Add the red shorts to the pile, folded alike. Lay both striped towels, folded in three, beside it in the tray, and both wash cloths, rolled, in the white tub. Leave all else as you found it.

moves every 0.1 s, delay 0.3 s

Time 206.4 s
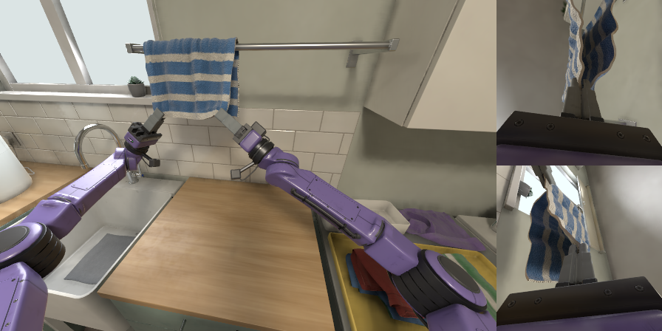C530 R479526367427447543486450414003e580582291 L433529388569428509515526595005e395574299 E510530

hold
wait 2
R501501500497500500500 L499500497497501501500
R501502500495500501500 L498501494492501502500
R501504500491500501500 L497501489486501504500
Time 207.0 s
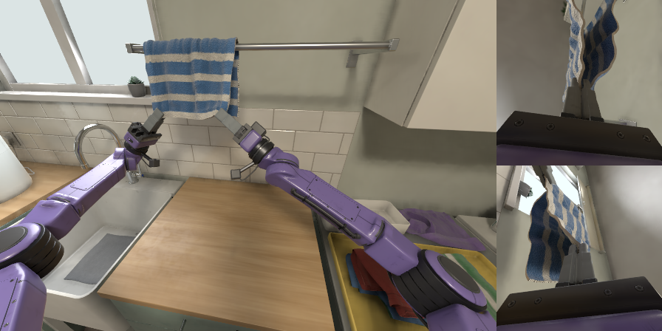C530 R479526367427447543486450414003e580582291 L433529388569428509515526595005e394574299 E510530

R500505498488500502500 L496502485482502506500
R500505496487500502500 L496503482479502507500
R501506496486499503500e469551496 L497505481478502507500
R503507496486500503500e467547493 L498506481478502507500
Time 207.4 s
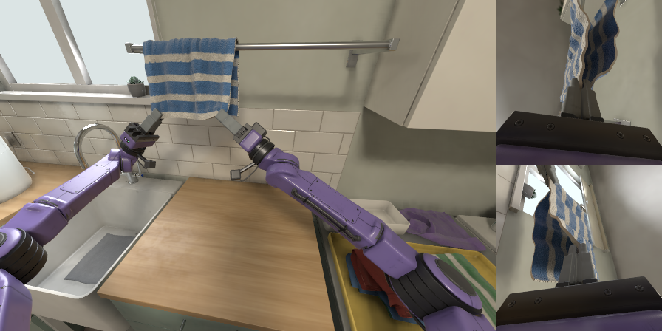C530 R480527367428450547487443419003e579587291 L432529385571432517515538591005e387572292 E510530

R504507496486500503500e471537492 L499506481478502507500
R505507495486501503500e477530492 L500506480478502507500
R505507494486500502500e484520494 L500506479478502507500
R504507493485500502500e490515495 L500507478478502507500
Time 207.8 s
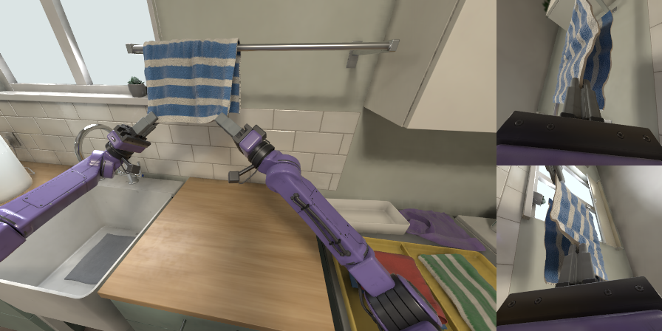C530 R480529365429456554489431429003e569603289 L431532379577444531514561578005e377571279 E510530

R504508491484500503500e494510496 L500506478478502506500
R504508489481500503500e497507497 L500507478478501506500
R505509486479500503500e499506497 L502508478478501505500
R506508482478500504500e503503498 L504509477477501504500
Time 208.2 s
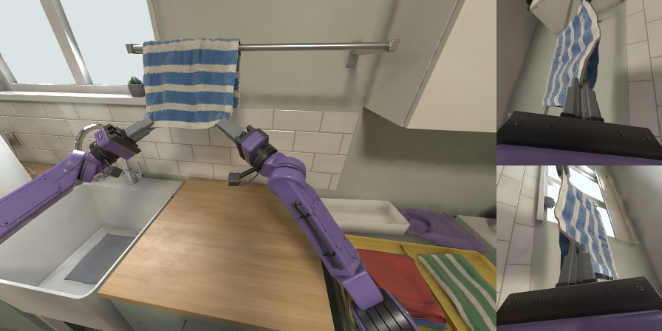C530 R481532363430464561491419441003e565609288 L431534372581459541510580560005e372573268 E510530

R508509478477500504500e507500499 L506509477477501504500
R509510475477500504500e512497500 L508509476477500504500
R510510473477500504500e516494501 L509510475477500504500
R511510471477500503500e520490502 L510510474477500504500
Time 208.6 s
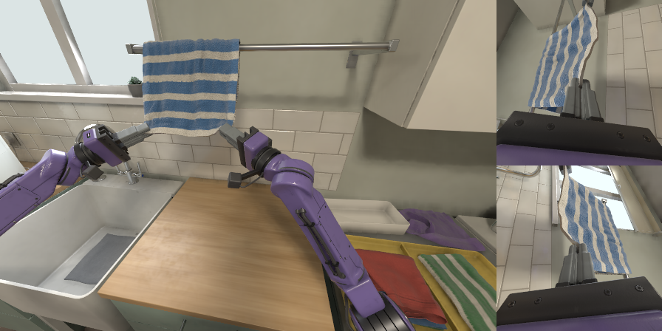C530 R484535357431478569495406466003e566611287 L433537363583477550506594534005e369577260 E510530

R511509470477500503500e522486503 L511510473477500504500
R512509469477500503500e526482503 L512509473477500504500
R513508469477500504500e528478503 L512508472477500504500
R515508468476500504500e533471502 L514508471477500504500
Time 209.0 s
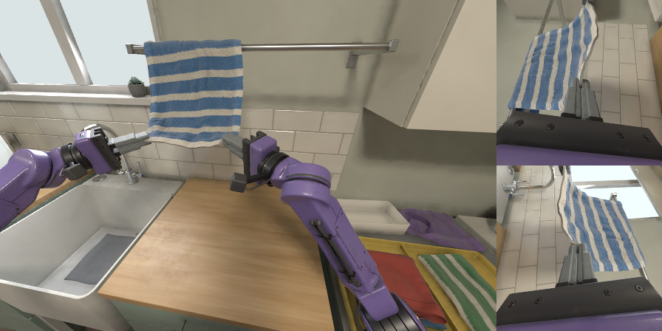C530 R487538347432494573499400491003e572608287 L436540355584494554502600509003e368581254 E510530

R517507468476500504500e539466499 L515508469476500504500
R519507467476500503500e545460495 L518507467476500504500
R521506465477500503500e548457490 L519506466476500504500
R522506464477500503500e548455485 L521506464477500504500
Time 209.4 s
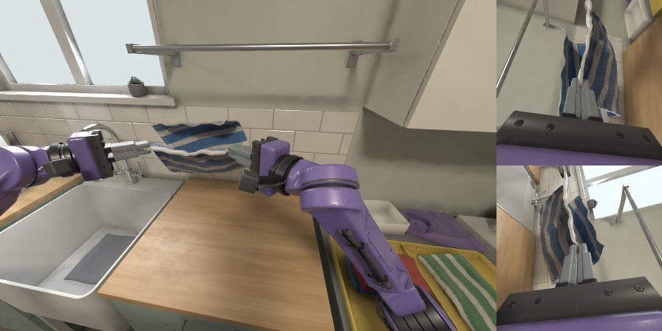C530 R491541338432508573503401514003e582600288 L440542346584509554498599486003e367581250 E510530

R519506463478499503500e549449478 L520505465478500504500
R508507468483498500500e554427465 L515504472482500503500
R507505479487499500500e558407445 L510502480488500502500
R511500488491500502500e547413439 L506501486492500501500
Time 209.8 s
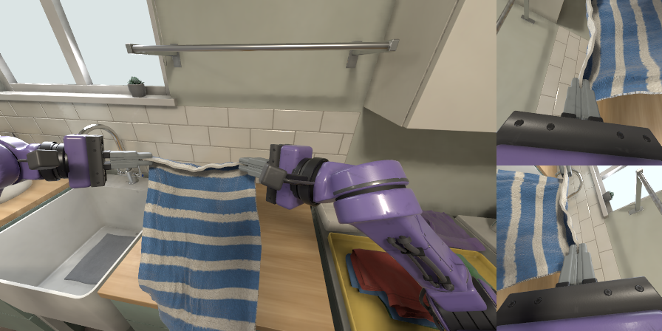C530 R498543326431524569506408538003e598586283 L446545335583527549494592461003e367581250 E510530

R514496493493501503500e532438447 L505500489494500500500
R512496492494501503500e518463462 L505500489494500500500
R508499491494500502500e510479476 L506501490495501501500
R507500489494500502500e507486481 L506500488494501501500
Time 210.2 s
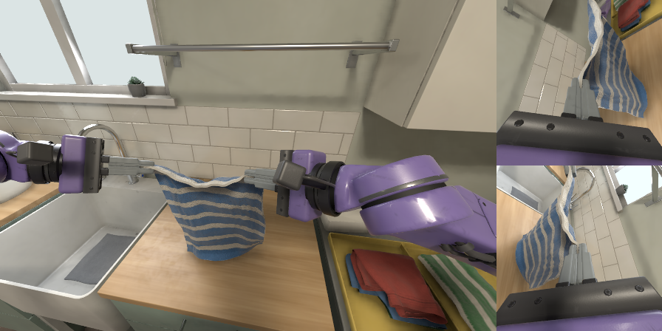C530 R501544320431532565507414550003e614559267 L449545329582534545492586450003e367580251 E510530

R508499481491500501500e509487478 L508499481491500502500
R512497472488500502500e510486473 L512497472488500502500
R514495464486500502500e511486469 L514495465486500502500
R515494462485500502500e511489469 L516494462485500503500
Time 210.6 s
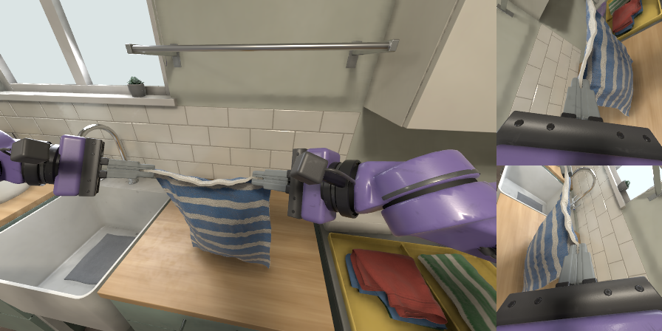C530 R504544316430534563509417556003e618553258 L451545325582538543491583444003e367579251 E510530

R515494462485500502500e510491469 L516494462485500503500
R515494463485500502500e509494470 L515494463485500503500
R515494464485500502500e510496470 L516494463485501502500
R516494463486499502500e508497469 L516493463486501502500
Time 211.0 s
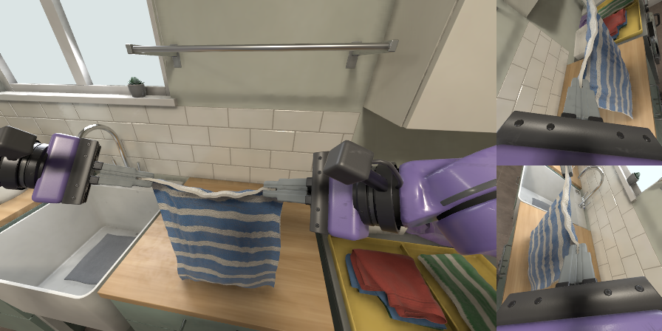C530 R509541303429543556512429569003e621549248 L457543312581547536489571430003e367577253 E510530

R516493463486499502500e508498469 L517493463486501502500
R516493464487499502500e507499470 L516493465487500502500
R514493469488500502500e505499474 L514494470489500502500
R510495476491500501500e503500480 L511495477491500502500
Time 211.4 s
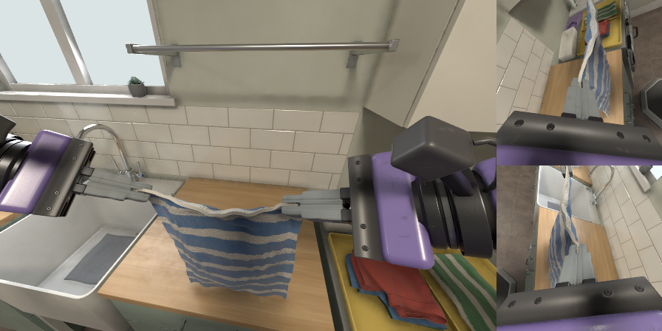C530 R514539291428550548513441580003e624548238 L462541300580554527487558420003e368573257 E510530

R506497486494500501500e501500488 L506497486
hold
hold
hold
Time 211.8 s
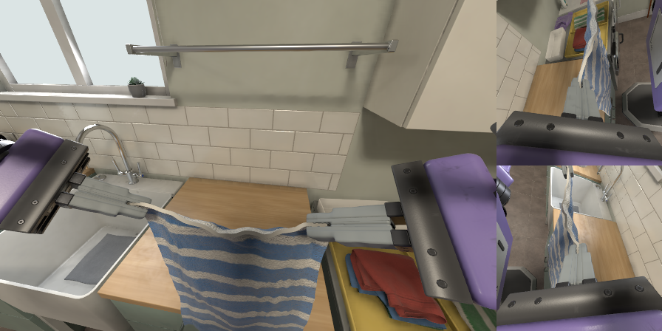C530 R517538284427553544514449585003e626548231 L465540292578558522486551415003e369570260 E510530

hold
hold
hold
E499507
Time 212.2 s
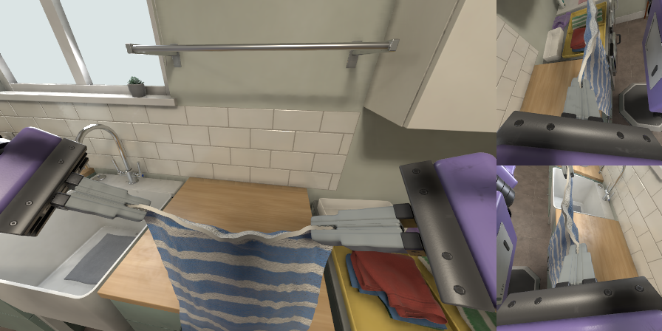C530 R518538283427553543514450585003e626548230 L466539292578558521486550415003e369569260 E510530

E495529
E490557
E486578
E486580
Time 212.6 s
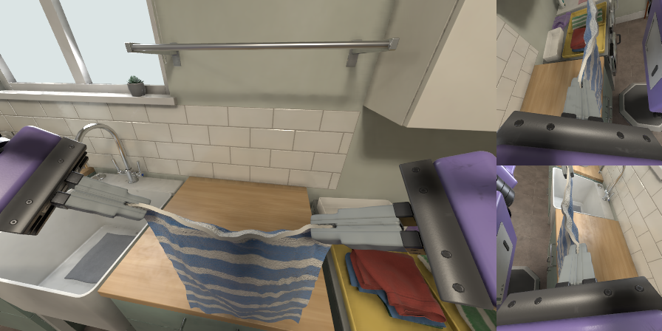C532 R517537284427553543514450585003e626547231 L465539292578558522487550415003e369569260 E510532

E489559
hold
hold
hold
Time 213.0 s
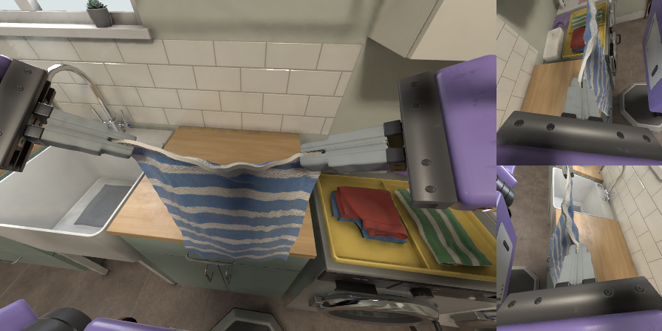C549 R514530289425553539509450586003e625541241 L462532294577558526491550414003e368562257 E507549

hold
hold
hold
hold
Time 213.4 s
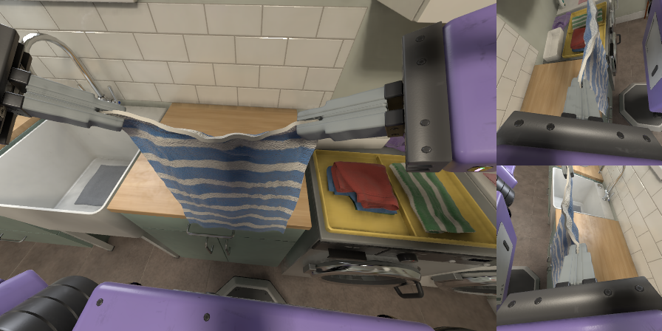C552 R514530289424553538508450586003e625540243 L461531294577558527492550414003e367561256 E506552

hold
hold
hold
hold
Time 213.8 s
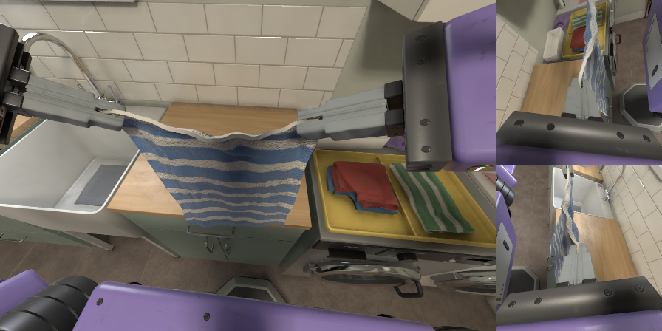C552 R514530289424553538508450586003e625540243 L461531294577558527492550414003e367561256 E506552

hold
hold
hold
hold
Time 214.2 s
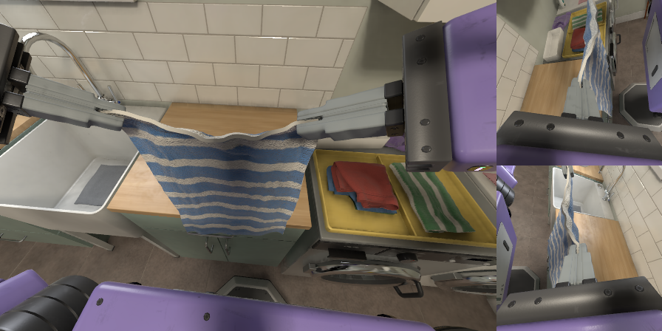C552 R514530289424553538508450586003e625540243 L461531294577558527492550414003e367561256 E506552

hold
hold
hold
hold
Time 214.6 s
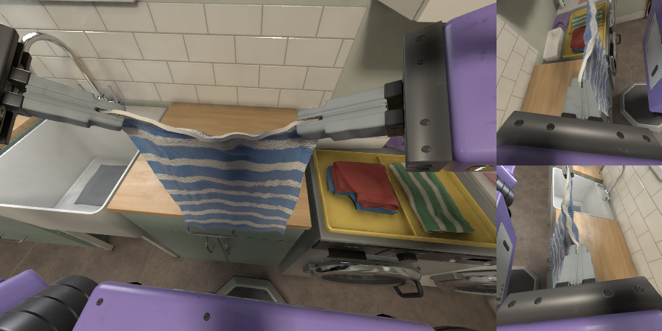C552 R514530289424553538508450586003e625540243 L461531294577558527492550414003e367561256 E506552

hold
hold
hold
hold
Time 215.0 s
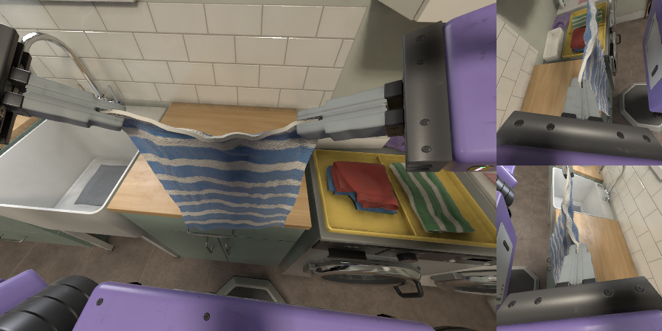C552 R514530289424553538508450586003e625540243 L461531294577558527492550414003e367561256 E506552

hold
hold
hold
hold
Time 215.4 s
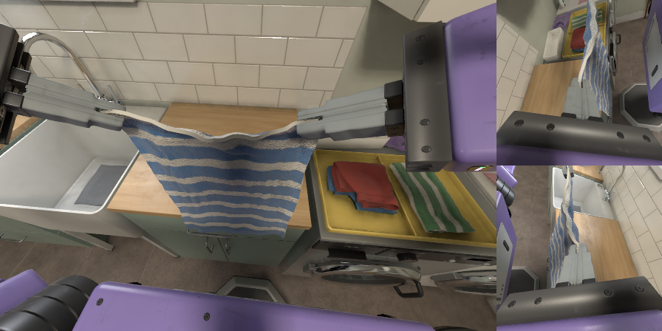C552 R514530289424553538508450586003e625540243 L461531294577558527492550414003e367561256 E506552

hold
hold
hold
hold
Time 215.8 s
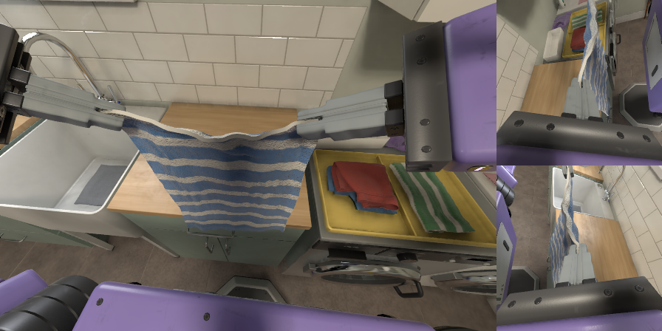C552 R514530289424553538508450586003e625540243 L461531294577558527492550414003e367561256 E506552

hold
hold
hold
hold
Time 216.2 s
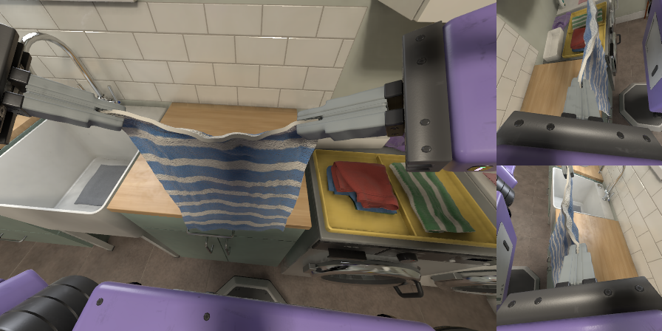C552 R514530289424553538508450586003e625540243 L461531294577558527492550414003e367561256 E506552

hold
hold
hold
hold
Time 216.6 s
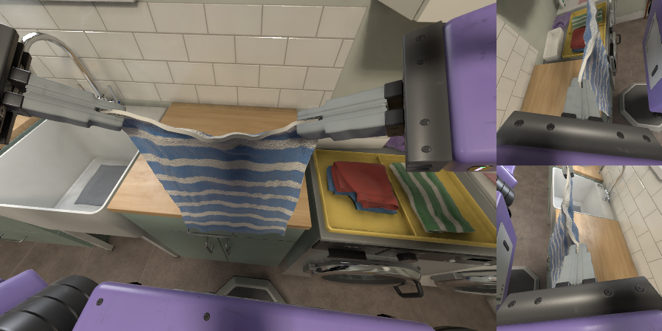C552 R514530289424553538508450586003e625540243 L461531294577558527492550414003e367561256 E506552

hold
hold
hold
hold
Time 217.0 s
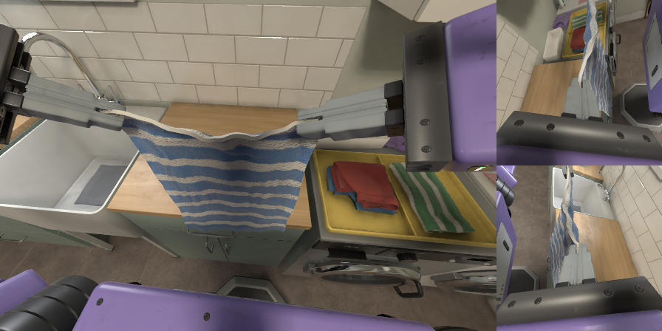C552 R514530289424553538508450586003e625540243 L461531294577558527492550414003e367561256 E506552

hold
hold
hold
hold
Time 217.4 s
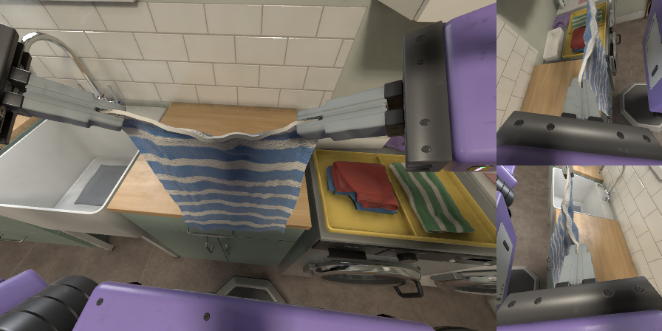C552 R514530289424553538508450586003e625540243 L461531294577558527492550414003e367561256 E506552

hold
hold
hold
hold
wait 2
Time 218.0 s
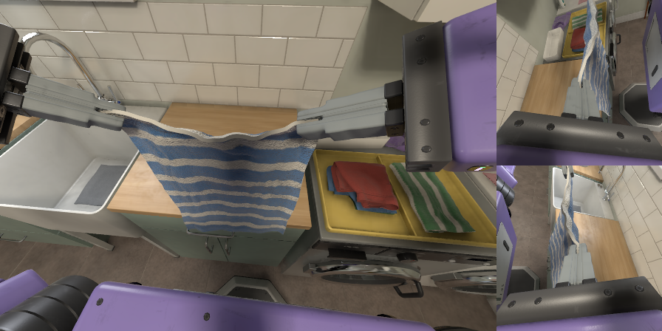C552 R514530289424553538508450586003e625540243 L461531294577558527492550414003e367561256 E506552

hold
R500506500499500500500 L500506500499500500500
R501514500 L500513500498500500500
R501523501497500500500 L499523501497500500500
R501528502497500500500 L499529502497500500500
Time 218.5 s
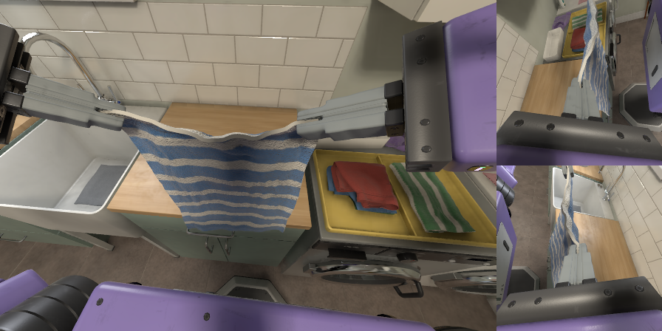C552 R514530289424553538508450586003e625540243 L461532294577558527492550414003e367561256 E506552

R501529503496500500500 L499529503496500500500
R502526505495500500500 L499525505496500500500
R503520509494500500500 L500519509494500501500
R503514516492500500500 L501514515492500501500
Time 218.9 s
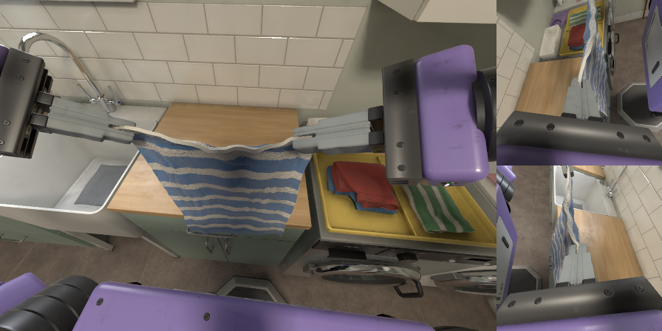C552 R514539290424554536508453588003e627543243 L461541295577559524492547412003e366566252 E506552

R504510525491500501500 L502511525491500501500
R504508534491500501500 L503509534491500501500
R504507543491500501500 L504507543491500501500
R504505549491500501500e491496527 L505506549491500501500
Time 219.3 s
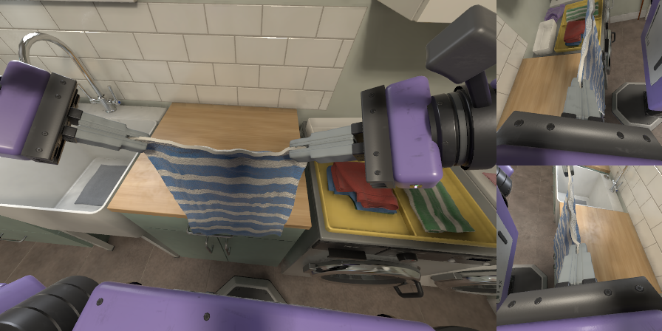C552 R515544295424556532508460591003e627544245 L461545299577561520492540409003e366566253 E506552

R505505553491501501500e488496531 L505505554491499501500
R505505556491501501500 L505505556491499501500
R505505556491501501500 L506505557491499501500
R505505555491500501500 L506506556491499501500
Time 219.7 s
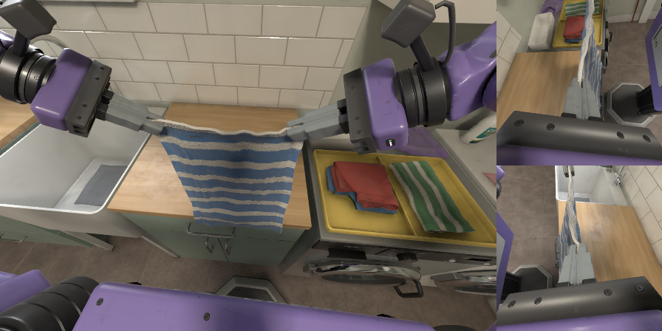C552 R516546309423559525508470595003e624543253 L462548314576564513491530405003e369561263 E506552

R505506552491500501500 L505507552492499501500
R505508548492500501500e483500530 L504508548492499501500e520492533
R504512542493501501500e485503526 L504511542493500500500
R503515536495501501500e488506523 L504514536495500500500
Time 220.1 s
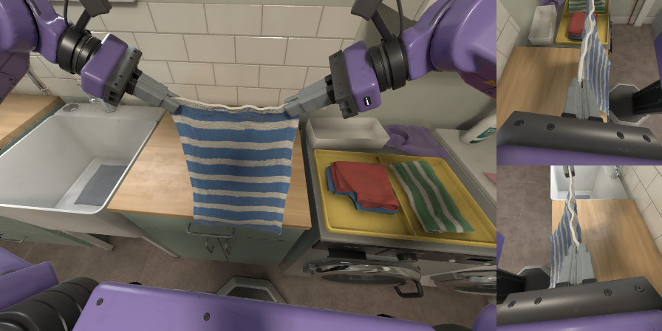C552 R518548330423561518508481598003e619541263 L464550335575566505491519402003e375556275 E506552

R503520532 L504520532497500500500
R503526530498500500500 L503525530498499500500
R503532528498500500500 L502532528498499500500
R503536527498500500500 L502536527498499500500
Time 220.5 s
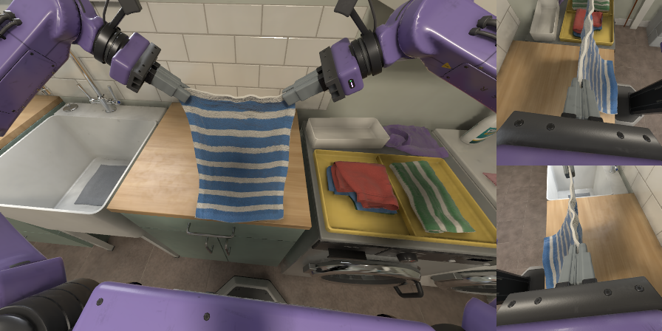C552 R519552341422561515509487599003e614543271 L465554346575566501490513401003e380555283 E506552

R502538526498500500500 L502539526498500500500
R502539525498501500500e494517515 L502539525498500500500e508512513
R502537524 L503537524e508513512
R503536524 L502535523e509513513
